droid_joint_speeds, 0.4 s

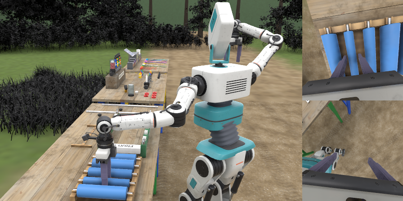R joints 9 130 19 97 -45 108 -162, 309 -403 427, 0 0 -100, 0 -100 0, 128. L joints 104 133 -100 67 81 -87 -14, -35 760 45, 0 0 -100, 78 -63 0, 46. Torso joints 370. Base. Camera -974 1178 721, 79 -54 -29, -56 -83 1

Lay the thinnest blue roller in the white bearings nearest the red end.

[0.00, 0.00, 0.00, 0.00, 0.00, 0.00, 0.00, 0.00, 0.01, 0.00, -0.03, -0.01, 0.00, 0.02, -0.03, 0.95, 0.000, 0.000, 0.000, 0.000]
